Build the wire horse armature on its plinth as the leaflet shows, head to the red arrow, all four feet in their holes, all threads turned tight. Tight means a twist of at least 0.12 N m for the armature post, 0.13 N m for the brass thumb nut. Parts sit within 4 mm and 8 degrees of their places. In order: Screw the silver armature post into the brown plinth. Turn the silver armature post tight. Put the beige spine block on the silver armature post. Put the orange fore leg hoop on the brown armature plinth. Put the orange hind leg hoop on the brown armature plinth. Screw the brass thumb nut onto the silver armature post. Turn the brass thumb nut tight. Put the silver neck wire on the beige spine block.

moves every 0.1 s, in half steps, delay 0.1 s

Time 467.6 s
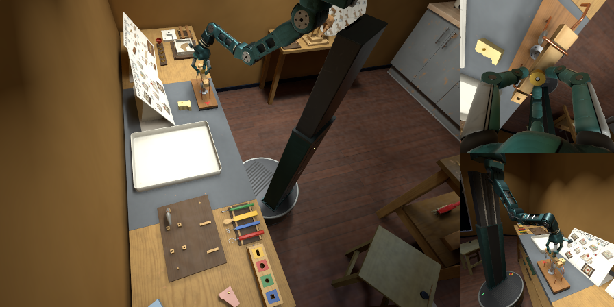C555 R472718553501600500595499532035t500474652i522513652m478513652e536662514

R497498500500402500500t500502500i497498500m503498500
R498498501498420501500t500504501i495497500m505497500
R500498500498442501500
R502500499500470500500t500505500i495497500m501500500
R500500500500494500500t500506500i495497500
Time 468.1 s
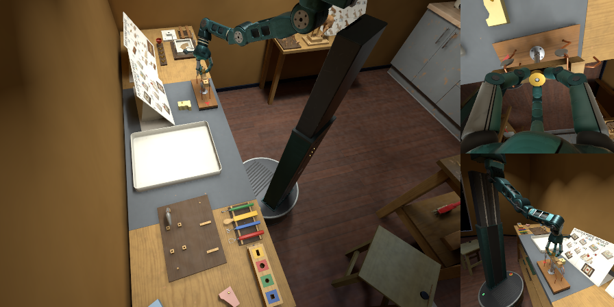C555 R472718553500600500540500592028t500477653i519511653m480511653e526645525

R500500500500520500500t500506499i499500499
R500500500500546500500t500503499i495497498m506497498
R500502500500572500500t500508496i488494494m514492494
R501502502500592500500t500512493i481490490m520489490
R503500500500602500500t500514493i481489489m519489490
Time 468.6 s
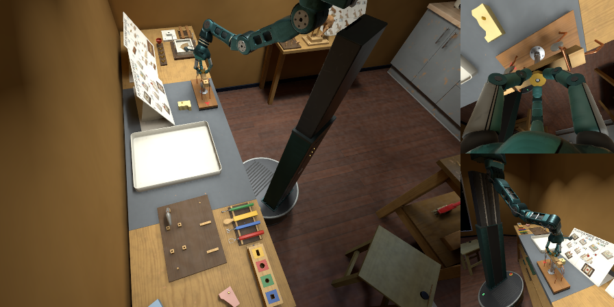C555 R471718553500600500573500569024t500481653i517510653m481511653e531653521

R503500498500604500500i482490490
R502500496500604500500i483491490
R498500497501600502500
R497500500503582500500i481490489m516491491
R499500498500560500500t500510496i486492493m513493494
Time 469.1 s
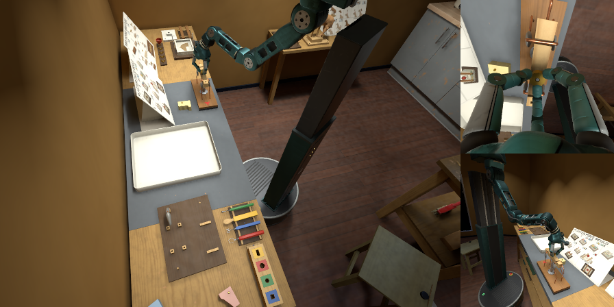C555 R472718554500600500599500489023t500481652i517510652m482510652e539667509

R500500497500534500500t500502499i495497498m506497498
R499500496t500498500i501500500m501499499
Rt500498500i501501500m500500499
Rt500498500i502501500
Rt500498500i501501500m499501500
